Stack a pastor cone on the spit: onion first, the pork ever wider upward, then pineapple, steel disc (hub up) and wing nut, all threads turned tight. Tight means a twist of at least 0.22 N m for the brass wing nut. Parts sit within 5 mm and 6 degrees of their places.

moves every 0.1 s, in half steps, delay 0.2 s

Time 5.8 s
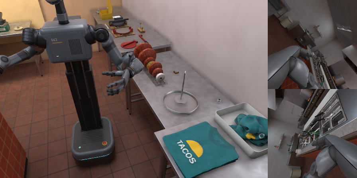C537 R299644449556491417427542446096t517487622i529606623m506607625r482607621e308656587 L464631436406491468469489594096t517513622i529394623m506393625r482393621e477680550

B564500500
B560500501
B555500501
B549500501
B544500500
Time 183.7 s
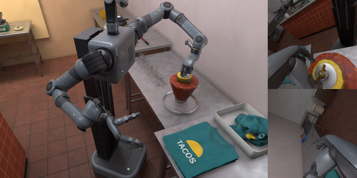C537 R502644374600491502506542409096t517487622i529606623m506607625r482607621e391655455 L584669511510599512565484574039t518493623i527419625m506456575r487460566e554591591

L461500490t499495500
L460500506t500494500
L466500519t501494500
L473500531t503494500
L486500538
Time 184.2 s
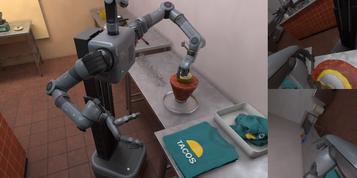C537 R502644374600491502506542409096t517487622i529606623m506607625r482607621e391655455 L576669507510599512565484574037t514492623i527419625m506456575r487460566e554590590

L502500540t504498501
L518502536
L531502529t503502501
L538500516t502504500
L540500500t501506500
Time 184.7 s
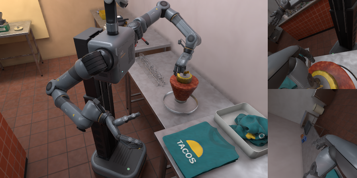C537 R502644374600491502506542409096t517487622i529606623m506607625r482607621e391655455 L574669516510599512565484574029t517483624i527419625m506456575r487460566e548590597

L537502484t499507500
L529502471
L516500462t497505500e525494469
L502500460t497502499
L488498461t496500499
